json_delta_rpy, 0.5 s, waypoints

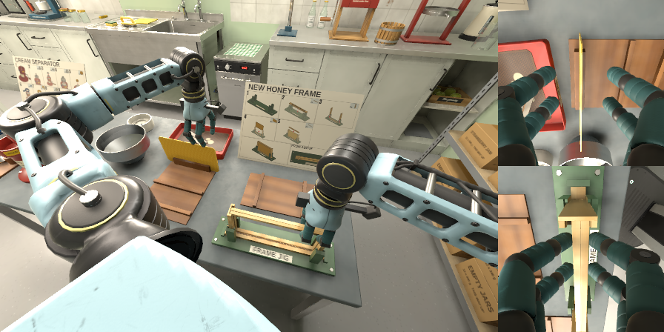R 348 91 155, 0 -1 -100, -86 -51 0, 13, tips 19 -15 131, 19 15 131, -19 14 131, -19 -15 131. L 358 523 180, -1 0 -100, -89 -46 1, 50, tips 19 33 131, 19 -33 131, -19 -33 131, -19 33 131. Base. Head 45 47. Camera 109 59 575, 48 48 -73, 71 -71 0

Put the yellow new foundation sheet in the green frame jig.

{"right": {"position": {"x": 0.0, "y": 0.0, "z": -0.1}, "rotation": {"roll": -0.1, "pitch": 0.0, "yaw": 0.0}, "grip": 0.27, "thumb": {"thumb_x": 0.0, "thumb_y": -8.8, "thumb_z": 0.0}, "index": {"index_x": 0.0, "index_y": 9.0, "index_z": 0.0}, "middle": {"middle_x": 0.0, "middle_y": 8.8, "middle_z": 0.0}, "ring": {"ring_x": 0.0, "ring_y": -8.6, "ring_z": 0.1}}, "left": {"index": {"index_x": 0.0, "index_y": -0.2, "index_z": 0.0}, "middle": {"middle_x": 0.0, "middle_y": 0.7, "middle_z": 0.4}, "ring": {"ring_x": 0.0, "ring_y": 0.1, "ring_z": -0.3}}, "base": {"forward": -0.1, "left": 0.0, "turn_left": 0.0}}
